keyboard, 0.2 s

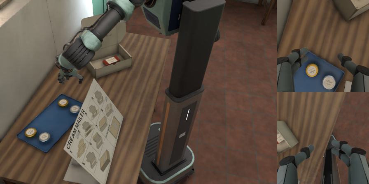R 224 951 1540, -13 99 -2, 98 14 11, 44, tips 0 -31 146, 12 30 146, -12 30 146. L -325 1044 1138, -3 93 37, 100 4 -1, 76, tips 0 47 145, 12 -46 146, -12 -46 147. Base. Camera 1944, 3 70 72, 100 -5 0

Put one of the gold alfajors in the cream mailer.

L> a26 f23 s42 k1 q8 l2
